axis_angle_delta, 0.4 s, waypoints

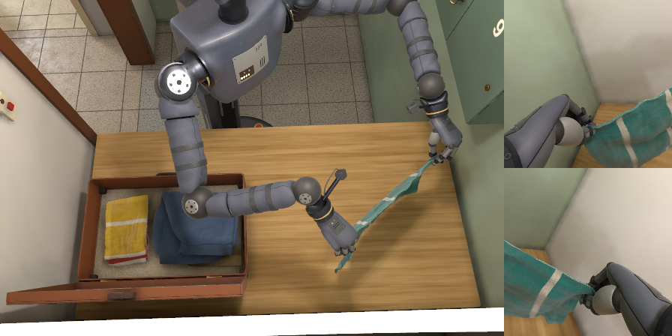R 673 -123 305, 31 6 -95, 95 1 31, 0, tips 15 42 124, 21 53 126, 4 49 126, -13 47 122, -27 49 109. L 668 253 303, 29 -34 -89, -95 -1 -30, 0, tips 15 -42 124, 22 -52 126, 3 -49 126, -13 -47 121, -28 -49 109. Base. Camera 662 -431 1402, -28 21 -94, 65 76 -2

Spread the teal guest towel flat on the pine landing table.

right position: 0.3 0.1 0.3; rotation: 0.43 -0.88 -0.19 0.2; thumb: 0.6 4.3 -2.8; index: -0.2 -2.7 -1.4; middle: 0.2 -1.5 -0.9; little: 0.0 0.0 0.0
left position: 0.5 0.1 0.4; rotation: 0.01 -0.92 0.39 0.3; thumb: 0.7 -4.4 -2.9; index: -0.3 2.6 -1.4; middle: 0.3 1.4 -0.9; little: 0.0 0.0 0.0
base: 0.0 0.0 0.0
